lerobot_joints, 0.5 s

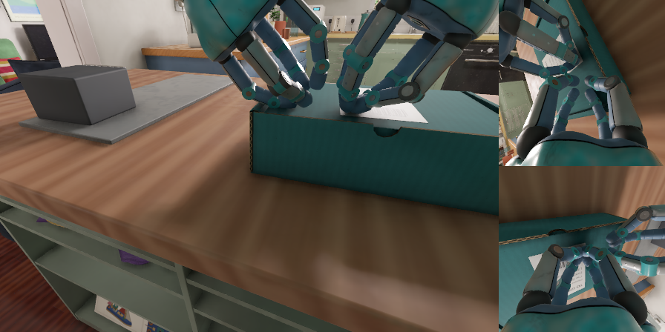R joints 70 29 -48 104 81 -87 34, 414 11 923, -2 44 -90, 68 67 31, 0, tips 0 -5 119, 4 0 122, 0 6 121, -5 0 121. L joints 87 63 -83 133 -119 39 -69, 407 64 934, 33 -62 -71, -94 -22 -25, 16, tips 0 15 123, 14 0 123, 0 -15 124, -16 0 123. Torso joints 374. Base. Head 20 31. Camera 162 31 988, 80 29 -52, 34 -94 0
{"right_j1.pos": 69.7, "right_j2.pos": 28.6, "right_j3.pos": -48.4, "right_j4.pos": 104.0, "right_j5.pos": 80.8, "right_j6.pos": -86.5, "right_j7.pos": 33.5, "right_grip.pos": 0, "right_thumb_x.pos": 0.0, "right_thumb_y.pos": -5.2, "right_thumb_z.pos": 119.2, "right_index_x.pos": 4.1, "right_index_y.pos": 0.0, "right_index_z.pos": 122.4, "right_middle_x.pos": 0.0, "right_middle_y.pos": 5.9, "right_middle_z.pos": 120.9, "right_ring_x.pos": -4.7, "right_ring_y.pos": 0.0, "right_ring_z.pos": 120.5, "left_j1.pos": 86.8, "left_j2.pos": 63.5, "left_j3.pos": -83.1, "left_j4.pos": 132.6, "left_j5.pos": -118.6, "left_j6.pos": 39.1, "left_j7.pos": -69.5, "left_grip.pos": 13, "left_thumb_x.pos": 0.0, "left_thumb_y.pos": 15.1, "left_thumb_z.pos": 123.0, "left_index_x.pos": 14.3, "left_index_y.pos": 0.0, "left_index_z.pos": 122.9, "left_middle_x.pos": 0.0, "left_middle_y.pos": -14.8, "left_middle_z.pos": 123.6, "left_ring_x.pos": -15.9, "left_ring_y.pos": 0.0, "left_ring_z.pos": 123.5, "t1.pos": 374.5, "forward.pos": 0.0, "left.pos": 0.0, "turn_left.pos": 0.0, "pan.pos": 20.1, "tilt.pos": 31.4}

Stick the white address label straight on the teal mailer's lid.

{"right_j1.pos": 71.3, "right_j2.pos": 35.0, "right_j3.pos": -42.4, "right_j4.pos": 108.8, "right_j5.pos": 88.2, "right_j6.pos": -91.4, "right_j7.pos": 34.5, "right_grip.pos": 28, "right_thumb_x.pos": 0.0, "right_thumb_y.pos": -27.3, "right_thumb_z.pos": 122.8, "right_index_x.pos": 27.5, "right_index_y.pos": 0.0, "right_index_z.pos": 122.6, "right_middle_x.pos": 0.0, "right_middle_y.pos": 27.7, "right_middle_z.pos": 122.6, "right_ring_x.pos": -27.7, "right_ring_y.pos": 0.0, "right_ring_z.pos": 122.6, "left_j1.pos": 92.3, "left_j2.pos": 70.5, "left_j3.pos": -80.9, "left_j4.pos": 135.1, "left_j5.pos": -105.9, "left_j6.pos": 38.9, "left_j7.pos": -76.0, "left_grip.pos": 40, "left_thumb_x.pos": 0.0, "left_thumb_y.pos": 31.5, "left_thumb_z.pos": 123.1, "left_index_x.pos": 31.5, "left_index_y.pos": 0.0, "left_index_z.pos": 122.9, "left_middle_x.pos": 0.0, "left_middle_y.pos": -31.8, "left_middle_z.pos": 123.4, "left_ring_x.pos": -35.0, "left_ring_y.pos": 0.0, "left_ring_z.pos": 123.1, "t1.pos": 374.4, "forward.pos": 0.2, "left.pos": 0.0, "turn_left.pos": 0.0, "pan.pos": 20.1, "tilt.pos": 31.4}
